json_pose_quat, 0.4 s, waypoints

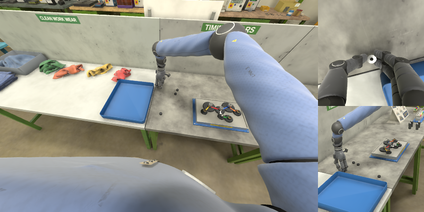R 832 276 13, 0 0 -100, -99 17 -1, 16, tips 0 -21 176, 15 16 177, -15 19 178. Base. Camera 127 26 718, 54 21 -81, 35 -93 0
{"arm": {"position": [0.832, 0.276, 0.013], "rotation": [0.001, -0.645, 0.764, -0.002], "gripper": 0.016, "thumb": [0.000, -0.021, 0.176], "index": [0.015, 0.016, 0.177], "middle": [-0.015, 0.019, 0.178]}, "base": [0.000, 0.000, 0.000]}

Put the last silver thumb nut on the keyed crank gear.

{"arm": {"position": [0.815, 0.225, 0.026], "rotation": [0.001, -0.688, 0.726, -0.003], "gripper": 0.001, "thumb": [0.000, -0.007, 0.171], "index": [0.015, 0.008, 0.174], "middle": [-0.015, 0.008, 0.174]}, "base": [0.000, 0.000, 0.001]}
